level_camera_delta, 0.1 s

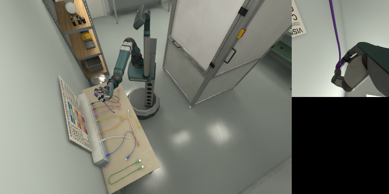R -282 638 422, -64 -59 -49, 53 13 -84, 4, tips 19 32 107, 18 59 109, 7 45 62. Base. Camera 1283, 1 84 54, 100 -1 0

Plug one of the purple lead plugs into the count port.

R503519493501500500496t500513492i502487493m500500500 B500500500
